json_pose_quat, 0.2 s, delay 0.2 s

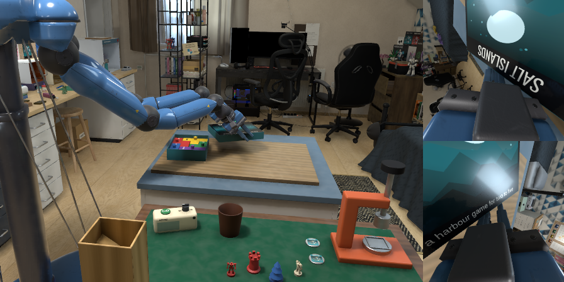R 805 -34 104, 71 -4 -71, 71 -2 71, 18. L 813 167 100, 70 -3 -71, -71 4 -70, 3. Base. Camera 145 -1371 592, 32 89 -33, 94 -34 2
{"right": {"position": [0.805, -0.034, 0.104], "rotation": [0.279, 0.665, 0.642, 0.261], "gripper": 0.018}, "left": {"position": [0.813, 0.167, 0.100], "rotation": [0.264, -0.637, 0.670, -0.274], "gripper": 0.003}, "base": [0.000, 0.000, 0.000]}

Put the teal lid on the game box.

{"right": {"position": [0.805, -0.030, 0.106], "rotation": [0.278, 0.667, 0.640, 0.264]}, "left": {"position": [0.812, 0.162, 0.101], "rotation": [0.262, -0.638, 0.669, -0.276], "gripper": 0.007}, "base": [-0.003, -0.006, 0.023]}
